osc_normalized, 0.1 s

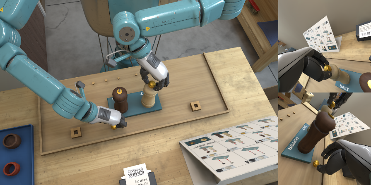R 513 -174 72, 0 0 -100, 37 93 0, 31, tips 15 24 125, 23 70 125, 6 70 125. L 450 -16 203, 0 0 -100, -66 -75 0, 20, tips 15 -28 124, 24 -63 126, 7 -62 126. Base. Camera 735 -155 819, -39 13 -91, 24 97 4

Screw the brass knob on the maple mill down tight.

[0.000, 0.000, 0.000, 0.000, 0.000, 0.000, 0.35, 0.000, 0.000, 0.000, 0.000, 0.000, 0.000, 0.000, 0.000, 0.000, 0.000, 0.000, 0.000, 0.001, 0.001, -0.215, 0.94, 0.006, -0.037, -0.009, -0.001, 0.019, -0.001, 0.000, 0.014, -0.005, 0.000, 0.000, 0.000]
